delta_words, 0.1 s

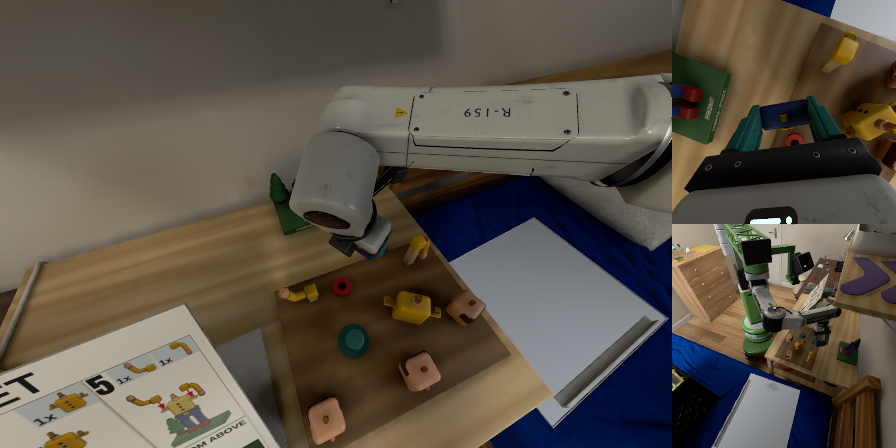R 53 357 233, 25 91 33, 80 0 -60, 61. Base. Head 20 53. Camera 452, 0 80 60, 100 0 0

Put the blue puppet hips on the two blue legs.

R left 14 up 10 away 11 ccw 9 close 12 B500500500 E499500
